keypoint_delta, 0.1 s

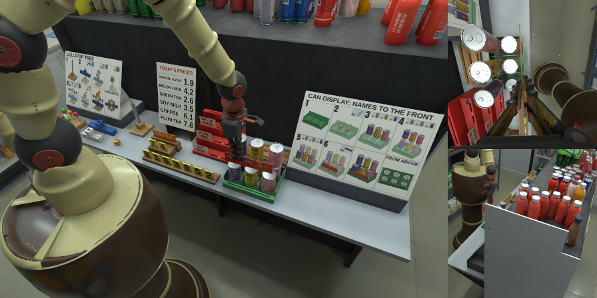R 11 629 621, 4 100 1, -43 3 -90, 1. Base. Camera 1702, -4 69 72, 100 6 0

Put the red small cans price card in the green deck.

R499546499498500495502500503
